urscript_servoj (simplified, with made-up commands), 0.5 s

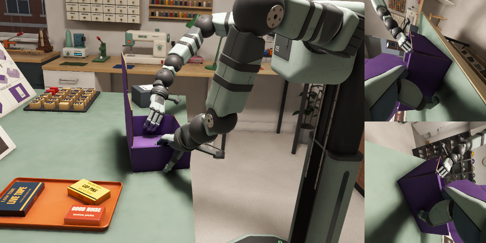R joints 86 31 55 85 3 -15 -137, 531 -40 28, 40 22 -89, -19 97 15, 4, tips 13 34 103, 18 50 104, 4 51 105, -11 53 102. L joints 107 33 2 105 -40 8 -116, 479 201 22, 43 -2 -90, -27 95 -15, 36, tips 13 -15 105, 18 -64 106, 4 -63 105, -11 -64 102. Torso joints 799. Base. Camera 472 964 442, -5 -93 -36, -100 3 5
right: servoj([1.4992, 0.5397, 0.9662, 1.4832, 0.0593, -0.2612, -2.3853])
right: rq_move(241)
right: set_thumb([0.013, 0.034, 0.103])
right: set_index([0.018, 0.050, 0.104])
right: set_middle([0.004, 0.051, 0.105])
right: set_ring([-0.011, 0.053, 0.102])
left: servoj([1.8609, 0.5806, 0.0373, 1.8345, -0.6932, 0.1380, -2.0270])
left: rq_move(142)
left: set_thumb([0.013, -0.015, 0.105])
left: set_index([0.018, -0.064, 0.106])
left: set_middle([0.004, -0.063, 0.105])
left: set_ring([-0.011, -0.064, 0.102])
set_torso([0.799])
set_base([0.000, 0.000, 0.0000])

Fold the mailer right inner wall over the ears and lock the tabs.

right: servoj([1.4627, 0.5110, 0.9606, 1.4329, 0.0433, -0.2729, -2.3894])
right: rq_move(255)
right: set_thumb([0.016, 0.049, 0.096])
right: set_index([0.017, 0.046, 0.102])
right: set_middle([0.003, 0.046, 0.103])
right: set_ring([-0.010, 0.052, 0.102])
left: servoj([1.8331, 0.5751, 0.0430, 1.8187, -0.6913, 0.1543, -2.0427])
left: set_index([0.018, -0.063, 0.106])
left: set_ring([-0.011, -0.065, 0.102])
set_torso([0.798])
